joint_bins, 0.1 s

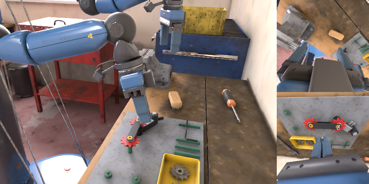R joints 2 0 104 -9 -87 -1, 495 -264 895, 29 -16 -94, 6 99 -15, 7. L joints -19 31 83 0 -113 35, 575 47 1002, 0 0 -100, 29 -96 0, 94. Torso joints 764. Base. Camera 491 -740 1202, -3 90 -45, 100 4 2

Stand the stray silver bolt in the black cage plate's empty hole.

131 138 117 135 117 109 13 128 128 128 128 128 128 255 128 128 128 128
